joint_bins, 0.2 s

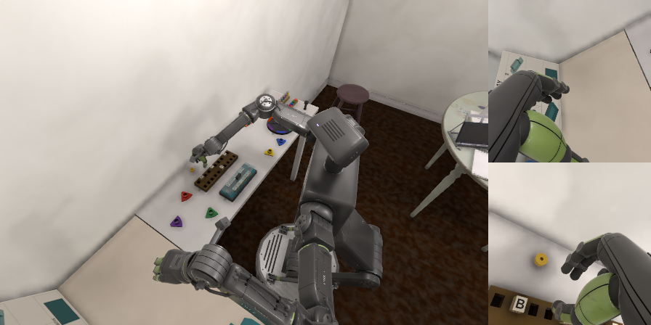R joints 102 13 -111 78 -112 77 -83, 604 -63 97, 0 0 -100, 89 -45 0, 35, tips 15 22 124, 23 72 125, 6 72 125, -10 41 65, -21 39 59. L joints 29 110 7 94 109 -87 6, 350 491 380, 0 0 -100, -100 0 0, 96, tips 15 12 123, 21 -106 124, 4 -106 125, -13 -107 122, -28 -104 102. Torso joints 344. Base. Camera 131 643 1087, 21 -60 -77, -94 -33 0

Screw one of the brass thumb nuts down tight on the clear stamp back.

112 110 127 79 130 117 112 92 128 128 128 128 128 128 128 128 128 128 128 128 128 128 128 128 128 128 128 128 128 128 255 128 128 128 128 128 128 128 128 128 128 128 128 128 128 128 128 128 128 128
